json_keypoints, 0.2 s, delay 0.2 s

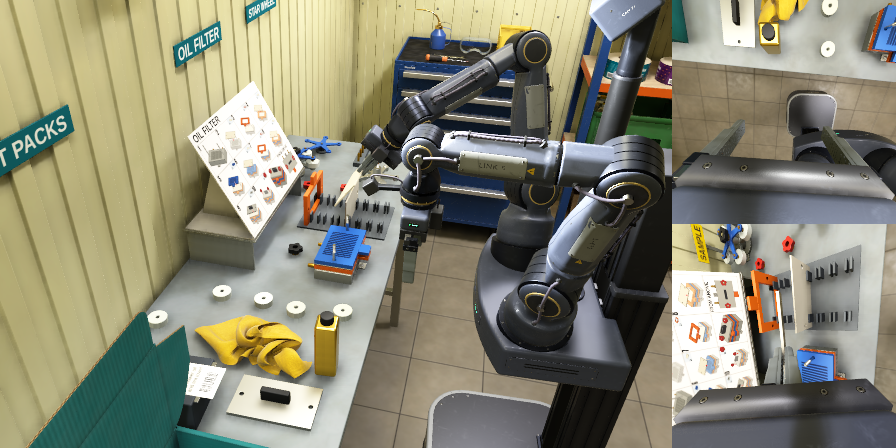R 498 -202 218, 56 -17 -81, -81 7 -58, 3. L 341 280 291, 0 0 -100, -6 -100 0, 110. Base. Camera 337 1165 918, 14 -83 -54, -98 -18 2
{"right": {"points": [431.0, -181.9, 314.8, 507.6, -203.0, 224.2, 489.2, -201.5, 211.1]}, "left": {"points": [340.9, 280.4, 411.0, 336.7, 215.2, 291.2, 344.9, 344.9, 290.8]}, "base": [0.0, 0.0, 0.000]}

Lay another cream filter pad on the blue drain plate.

{"right": {"points": [405.4, -124.4, 275.3, 503.8, -148.7, 210.2, 491.5, -148.0, 194.5]}, "left": {"points": [340.8, 280.5, 410.9, 336.6, 215.3, 291.1, 344.8, 345.0, 290.7]}, "base": [-0.1, 0.1, 0.000]}
